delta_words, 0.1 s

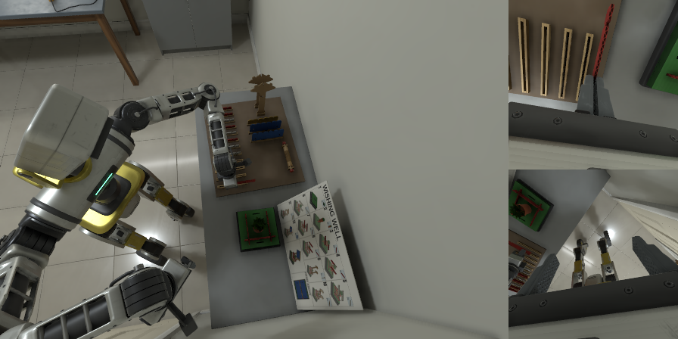R -156 674 -18, 0 100 -1, -51 0 -86, 110. L -45 1033 386, 14 99 2, 17 0 -98, 3. Base. Camera 1123, 4 92 40, 100 -4 0

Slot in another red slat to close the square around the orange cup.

R right 0 tipaway 0 L right 25 up 7 near 50 tipaway 0 close 3 B500500500
